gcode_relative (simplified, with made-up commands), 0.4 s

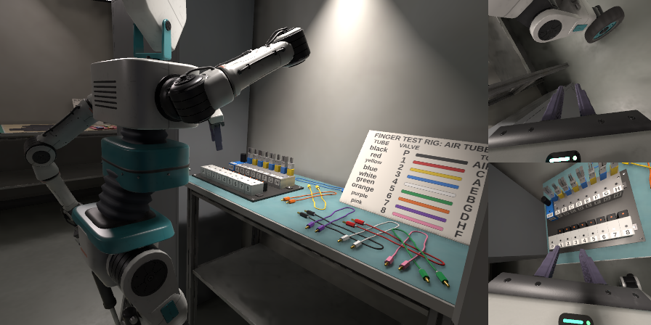R 360 54 1037, 44 32 -84, -28 -84 -47, 50. L 63 372 513, 48 -19 -85, -77 36 -52, 30. Base. Camera -338 -818 1207, 68 70 -21, 72 -69 5

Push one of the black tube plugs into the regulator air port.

M100 (base) 27.5 0.3 1.3
